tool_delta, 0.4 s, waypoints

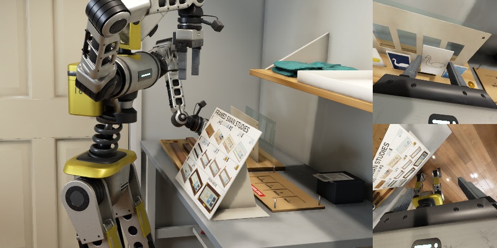R 12 165 1514, 0 100 0, -30 0 -95, 110. L 180 484 2214, 94 29 20, 21 1 -98, 63. Base. Camera 600, 1 20 98, 100 -3 0

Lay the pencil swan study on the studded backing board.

R500500500 L528626521501452499497 B500500500
